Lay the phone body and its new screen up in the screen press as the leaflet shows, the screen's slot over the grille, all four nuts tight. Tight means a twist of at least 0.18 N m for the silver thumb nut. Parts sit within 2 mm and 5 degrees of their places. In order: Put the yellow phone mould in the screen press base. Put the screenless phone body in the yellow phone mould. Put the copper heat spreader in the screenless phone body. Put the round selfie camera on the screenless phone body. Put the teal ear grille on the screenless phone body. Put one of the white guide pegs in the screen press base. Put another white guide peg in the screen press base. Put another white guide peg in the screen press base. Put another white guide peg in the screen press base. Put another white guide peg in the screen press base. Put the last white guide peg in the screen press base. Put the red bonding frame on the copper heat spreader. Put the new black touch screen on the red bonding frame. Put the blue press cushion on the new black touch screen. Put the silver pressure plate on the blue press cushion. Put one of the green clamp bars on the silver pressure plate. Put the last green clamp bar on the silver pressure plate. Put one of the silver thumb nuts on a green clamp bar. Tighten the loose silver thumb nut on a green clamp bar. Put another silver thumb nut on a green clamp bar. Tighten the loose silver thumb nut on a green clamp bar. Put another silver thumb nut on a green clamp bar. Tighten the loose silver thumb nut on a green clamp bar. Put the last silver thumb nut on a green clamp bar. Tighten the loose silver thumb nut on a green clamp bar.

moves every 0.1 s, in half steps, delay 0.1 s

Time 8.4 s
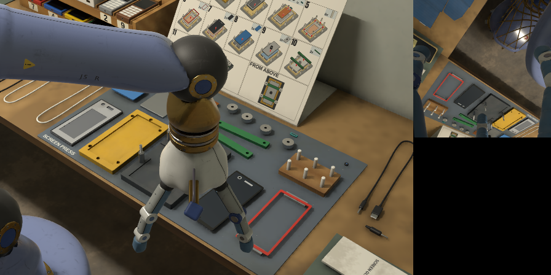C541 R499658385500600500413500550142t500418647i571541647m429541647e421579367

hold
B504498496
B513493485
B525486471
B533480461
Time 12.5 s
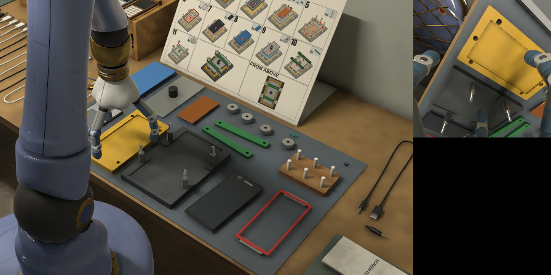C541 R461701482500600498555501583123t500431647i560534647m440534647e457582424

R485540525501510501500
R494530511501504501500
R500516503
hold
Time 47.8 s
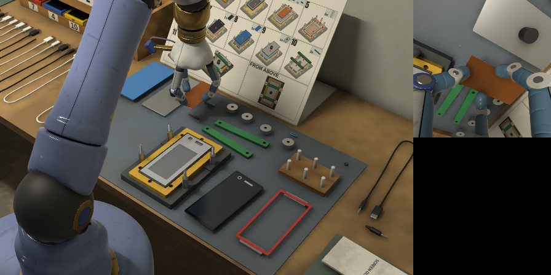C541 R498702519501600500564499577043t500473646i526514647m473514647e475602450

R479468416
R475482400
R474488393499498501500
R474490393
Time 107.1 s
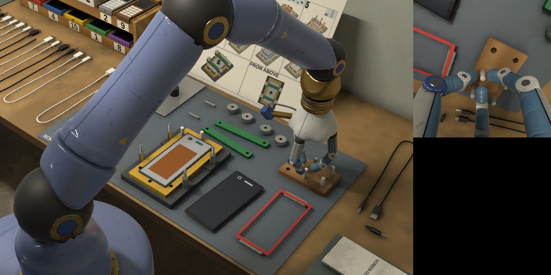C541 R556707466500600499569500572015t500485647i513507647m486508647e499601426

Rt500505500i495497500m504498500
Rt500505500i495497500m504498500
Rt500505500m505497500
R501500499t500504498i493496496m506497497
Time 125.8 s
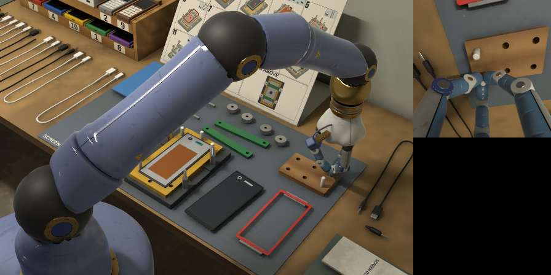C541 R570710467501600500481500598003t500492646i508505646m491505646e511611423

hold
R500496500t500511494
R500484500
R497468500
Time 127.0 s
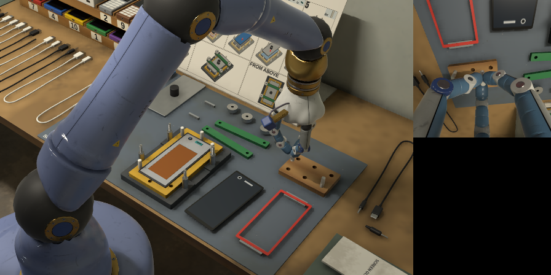C541 R548696465501600500477500597002t500492646i508504646m491505646e494594418

R391490489500494503500
R391492489500494503500
R391492489499494501500
R391492489499494501500
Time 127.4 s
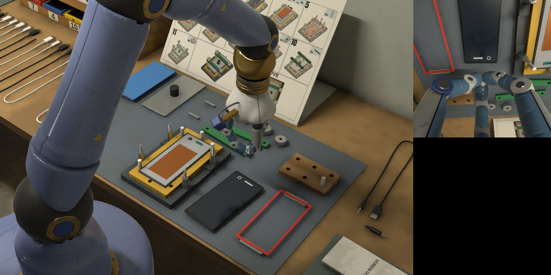C541 R523694463501600500472500596002t500492646i508505646m491505646e479585414

R390492491500494503500
R391490489500494503500
R390490491499494501500
R393494491499496501500
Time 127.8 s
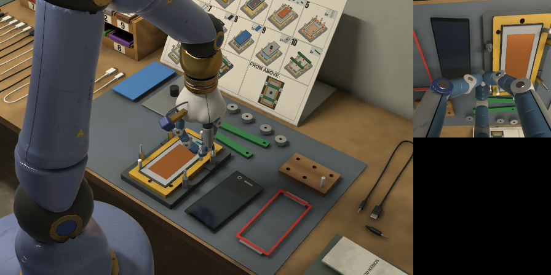C541 R503692461501600500469500595002t500492646i508505646m491505646e464579409

R401504491500496503500
R415518491500496503500
R441536495500496503500
R463550499
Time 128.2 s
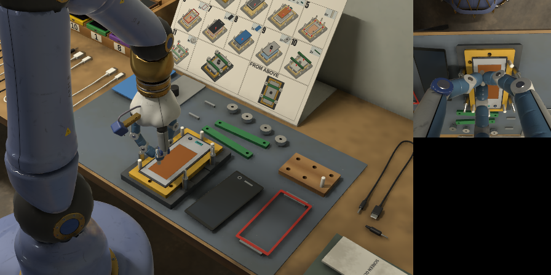C541 R480694460502600500465500594002t500492646i508505646m491505646e453577404

R484546501
R494532500
hold
R500504500
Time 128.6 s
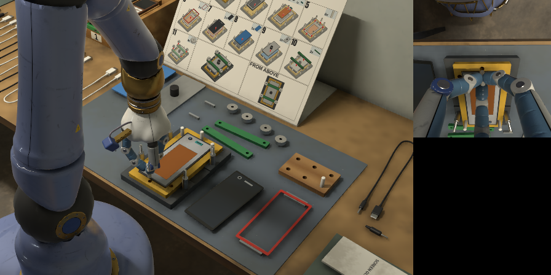C541 R477702459501600500465500594002t500492646i508505646m491505646e458578409

Ri485492490m516493490
hold
R500502500
R501508499501500504500
R504512499504500507500
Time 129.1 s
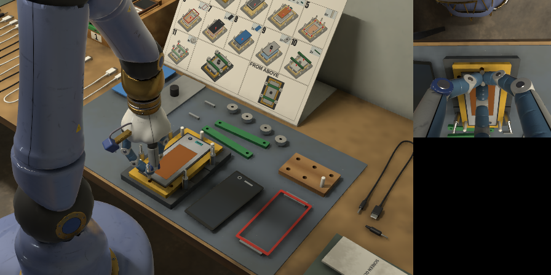C541 R477703460501600500465500594002t500492646i508505646m491505646e458579409

R504514499
R500512500
R499512501
R500512500
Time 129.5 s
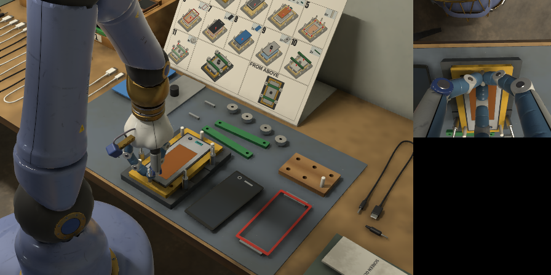C541 R477705459497600502465497594002t500492646i508505646m491505646e461579411

R500508500
hold
R500500500
hold
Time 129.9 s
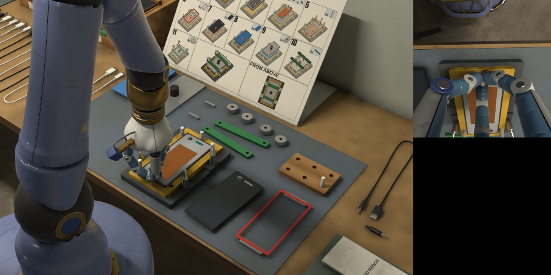C541 R477707459497600502465497594002t500492646i508505646m491505646e462580412

Rt500508496i488494493m512494493
Rt500503499i496498498m504498498
Rt500499500i501500500m499500500
Rt500499500i501501500m499501500
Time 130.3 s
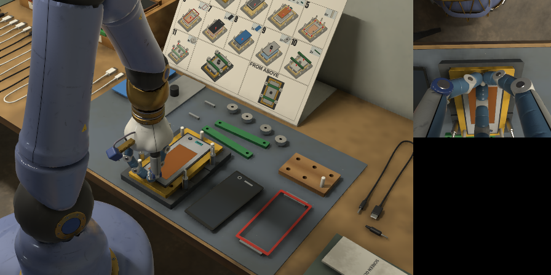C541 R477707459497600502465497594003t500492646i509505646m491505646e462580412

Rt500498500i501501500m499501500
Rt500498499i502501499m499501499
Rt500494500i505503500m495503500
Rt500494500
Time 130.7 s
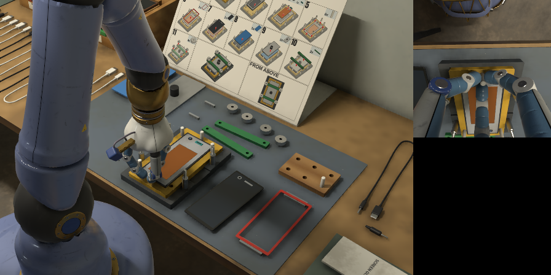C541 R477707459497600502465497594008t500489646i511506646m489506646e462580412

Rt500495501m497502501
hold
R500498500t500498500
R500488500t500499500
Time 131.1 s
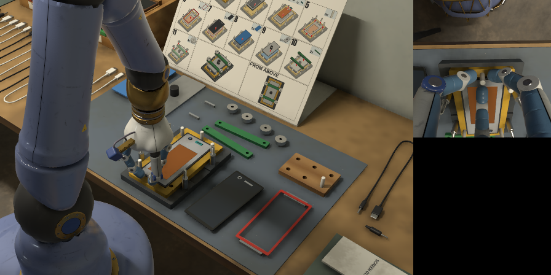C541 R477707459497600502465497594019t500483646i515509646m485509647e462580412

R500476500
R500474500
R500478500
R500488500
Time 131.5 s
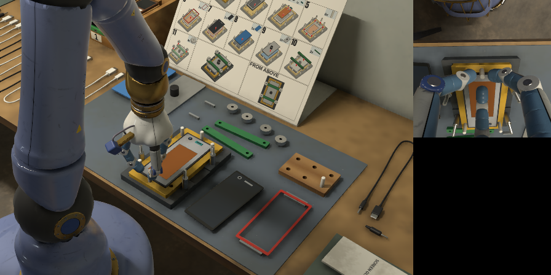C541 R477703460498600502465497594019t500482646i515509646m485509647e459579409

hold
hold
R503486500t500499500i501501500m499501500
R510470499
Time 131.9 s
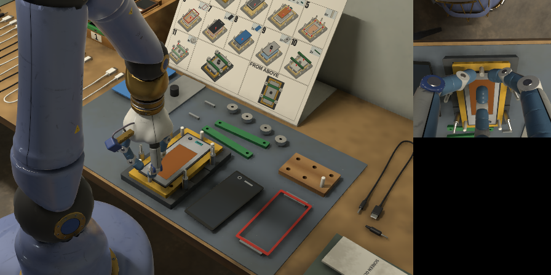C541 R477702460497600502465497594019t500482646i515509646m485509647e458578408

R530464500500498500500
R551466502500496500500
R576480503500494500500
R595492502499494499500
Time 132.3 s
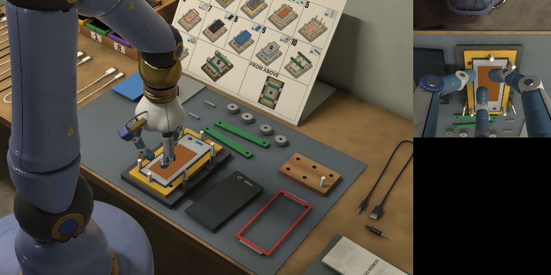C541 R485695460497600502463497593022t500481646i516510647m484510647e455578406

R605500501499494499500
R605500501499494499500
R606500502500494497500
R608500501499494496500
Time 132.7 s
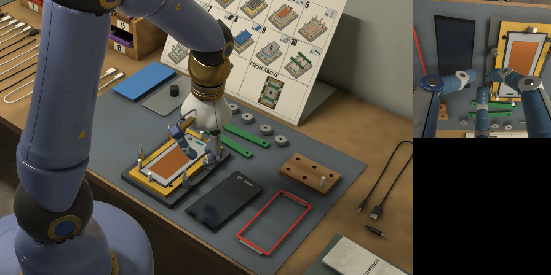C541 R507694459497600501459498591022t500481646i516510647m484510647e467580409

R608500501499494496500e566524509
R608500501500494497500
R607502504500494497500
R606502502500494497500
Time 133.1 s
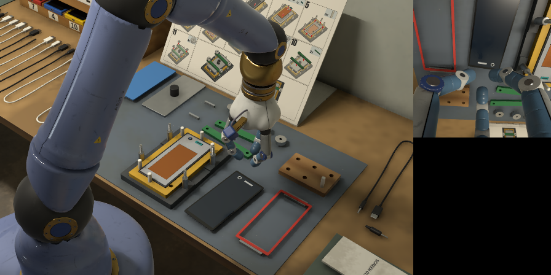C541 R529694459498600500455499589022t500481646i516510647m484510647e481585411

R606500502500494497500
R605502501500494497500
R599510503499494496500
R589520502
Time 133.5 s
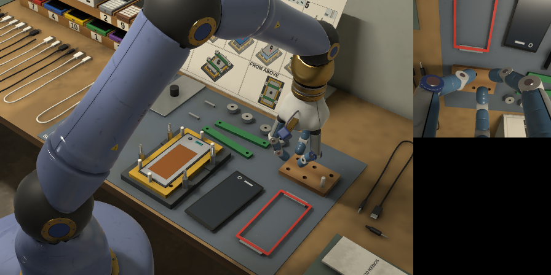C541 R548694459498600500451499587022t500481646i516510647m484510647e494593414

R566536501500496497500
R541546503
R518542502
R506528500
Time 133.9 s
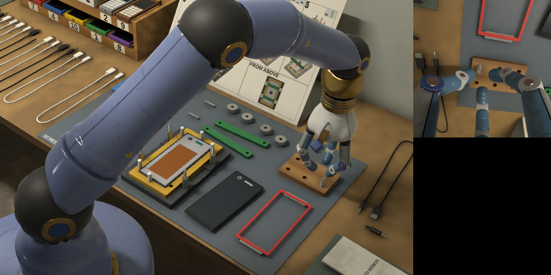C541 R563701459499600499449500586022t500481646i516510647m484510647e505602416

R500514500
hold
hold
R500500500
R500502500t500502500i498498500m502498500
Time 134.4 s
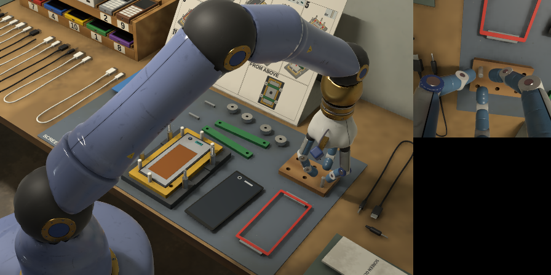C541 R564705459500600499449501586022t500481646i516510647m484510647e506604417

R501510499t500505500i496497500m504497500
R502520496m504497500
R502524496t500505500i496498500m505497500
R501520499501500499500t500505500i495498500m505498500
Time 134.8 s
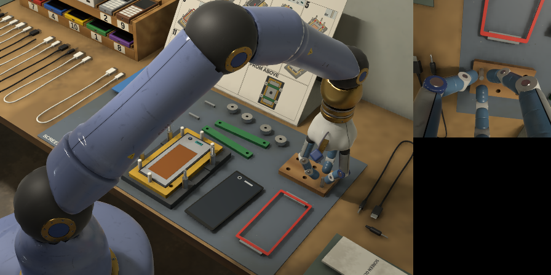C541 R564707459500600499449501586014t500485646i513507647m487507647e507605417

R500512500t500505500i495498500m505497500
Rt500505500i495497500m505497500
Rt500502499i497498498m503498498
Rt500506496i491494494m509495494
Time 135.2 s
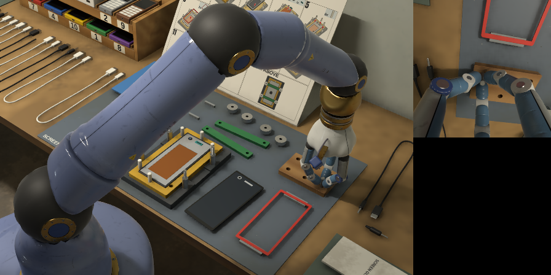C541 R564710459500600500449500586006t500490647i510506647m491505647e508605417

Rt500511493i485491489m515491489
Rt500512493i484491489m517491489
Rm516492490
Ri485491490
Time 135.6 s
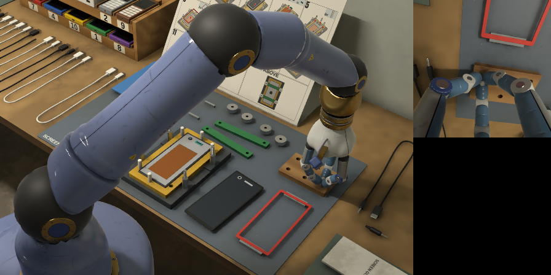C541 R564710459500600500449500586003t500491646i508505646m492504646e508605417

R500498500
R500486500
R497470500
R487452498
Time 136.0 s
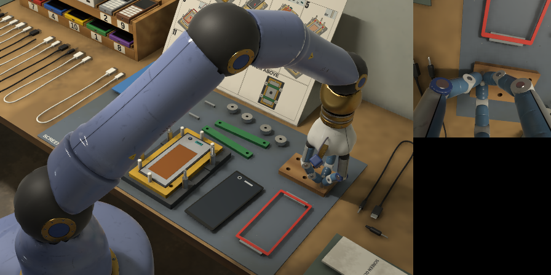C541 R564708459500600500449500586003t500491646i508505646m492504646e507605417

R473444498500498500500
R449452498500496500500
R424466497499494501500
R404478497499492501500
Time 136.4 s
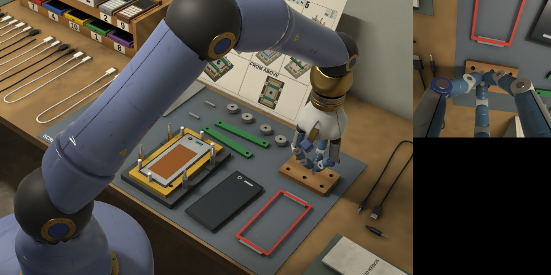C541 R559699459501600500448500585003t500491646i508505646m492504646e501598415

R397486495499492501500
R397488495499492501500
R397488495499492501500
R394488495500494503500
